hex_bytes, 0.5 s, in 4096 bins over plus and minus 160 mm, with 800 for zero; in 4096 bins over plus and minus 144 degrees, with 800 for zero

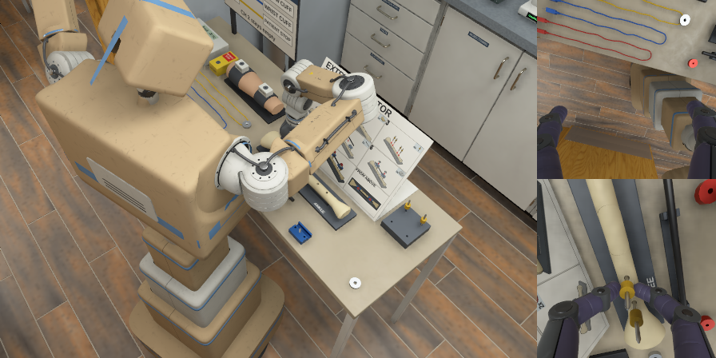R 73 1128 893, -2 100 1, -94 -1 -34, 11, tips 0 -13 146, 0 14 146. L -311 889 1073, 0 100 0, 82 0 -57, 126, tips 0 75 146, 0 -74 147. Base. Camera 1215, 0 82 57, 100 0 0

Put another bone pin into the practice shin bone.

800800800800800800CB880076F81280089A819800800800800800800000800800800800800800800800800
